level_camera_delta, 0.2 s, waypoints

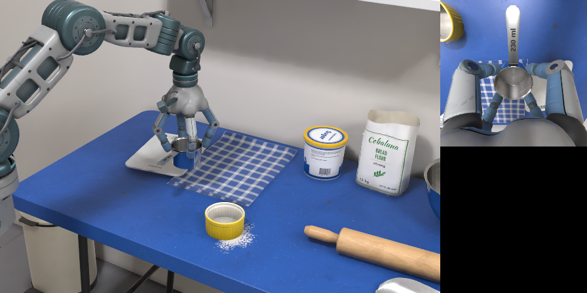R -75 678 1329, 0 100 0, -26 0 97, 73, tips 0 -46 157, 46 0 157, 0 46 157, -46 0 157. Camera 799, 1 46 89, 100 -1 0

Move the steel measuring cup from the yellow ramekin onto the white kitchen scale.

R477502547500500500485t500508498i487502497m500487497r513502497
